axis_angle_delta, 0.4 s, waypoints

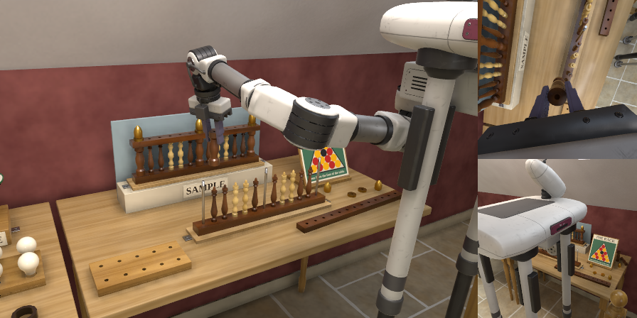R 601 384 282, 9 -20 -98, -90 -44 1, 29. Base. Camera -353 861 635, 80 -47 -36, -50 -87 3

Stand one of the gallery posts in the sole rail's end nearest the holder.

position: -3.9 7.2 -1.4; rotation: 0.16 -0.07 -0.98 1.5; gripper: 0.0
base: 0.0 0.0 0.0
